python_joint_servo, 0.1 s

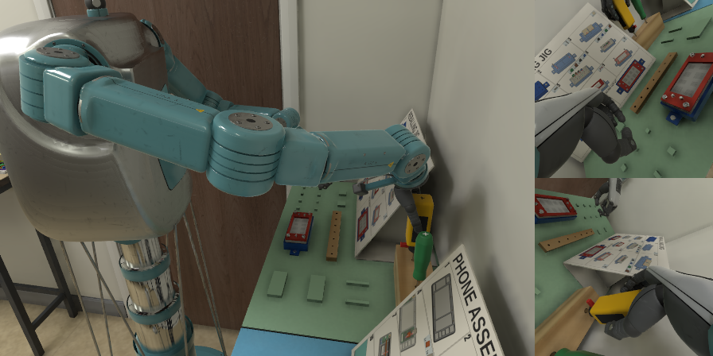R joints 76 27 -88 57 101 -40 -61, 633 -158 181, 32 -9 -94, 28 96 0, 59, tips 15 10 124, 21 83 125, 4 84 126. L joints 26 36 -39 93 42 -53 0, 482 198 70, 0 0 -100, -84 54 -1, 5, tips 17 -32 107, 18 -61 107, 7 -44 74. Torso joints 458. Base. Camera 328 -820 624, 1 89 -45, 100 -4 -6
right.servo_j([1.328, 0.479, -1.527, 0.986, 1.762, -0.702, -1.073])
right.gripper.move(0.059)
right.move_thumb(0.015, 0.010, 0.124)
right.move_index(0.021, 0.083, 0.125)
right.move_middle(0.004, 0.084, 0.126)
left.servo_j([0.445, 0.620, -0.674, 1.620, 0.733, -0.933, -0.006])
left.gripper.move(0.005)
left.move_thumb(0.017, -0.032, 0.107)
left.move_index(0.018, -0.061, 0.107)
left.move_middle(0.007, -0.044, 0.074)
torso.move(0.458)
base.move(0.000, 0.000, 0.000)

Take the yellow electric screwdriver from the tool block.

right.servo_j([1.325, 0.462, -1.516, 0.949, 1.772, -0.708, -1.101])
right.gripper.move(0.058)
right.move_index(0.021, 0.084, 0.125)
left.servo_j([0.445, 0.620, -0.674, 1.620, 0.733, -0.932, -0.007])
left.move_middle(0.007, -0.043, 0.073)
